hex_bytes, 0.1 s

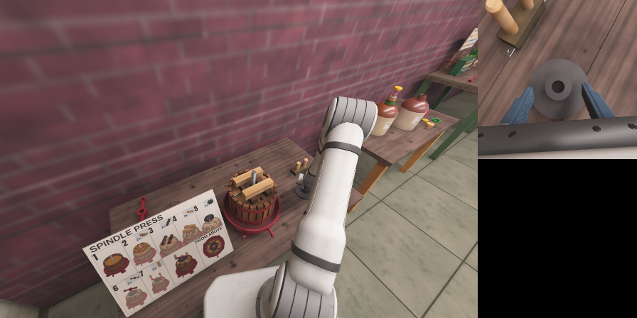R 360 768 604, 23 86 46, 90 0 -44, 69. Base. Camera 833, 0 69 73, 100 0 0

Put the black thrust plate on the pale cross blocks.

7FA80481E800800800601800800800
